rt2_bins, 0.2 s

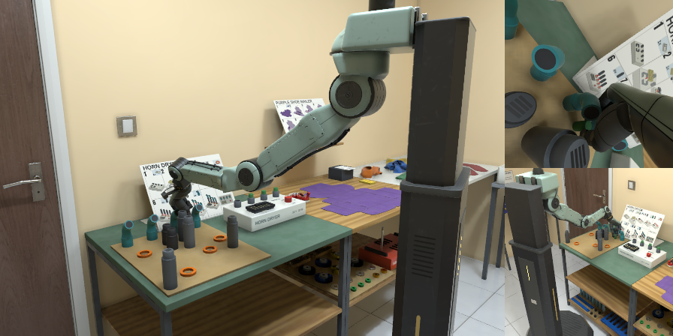R 805 -119 56, -27 -27 -92, 93 -33 -17, 5, tips 19 39 148, 21 74 150, 8 53 82, -13 49 73. Base. Camera -232 968 584, 54 -82 -21, -84 -55 -2

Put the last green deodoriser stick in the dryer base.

0 128 128 139 128 128 128 255 128 128 128 128 128 128 128 128 126 128 129 126 128 128 128
